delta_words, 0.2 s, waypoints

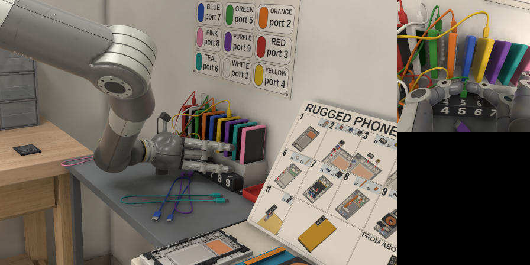R 35 409 1198, 83 13 54, 55 -10 -83, 4, tips 0 -13 157, 30 122 160, 0 14 160, -30 116 165. Base. Camera 473, 1 29 96, 100 -4 0

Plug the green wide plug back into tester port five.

R right 2 down 10 near 1 tipaway 1 tipleft 1 close 3t500500501i500499500m500497499r500506495 B500500500
